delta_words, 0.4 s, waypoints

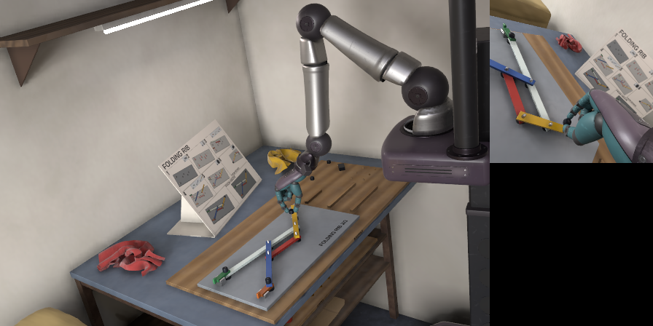R -6 812 1519, 0 100 0, -97 0 24, 4, tips 15 32 124, 16 59 126, 7 44 69, -10 41 61, -22 40 55. Base. Camera 1661, -7 38 92, 98 18 0

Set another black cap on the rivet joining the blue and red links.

R left 63 down 2 near 120 ccw 10 close 4t501505499i501495499m500500500r500500500l500500500 B500500500
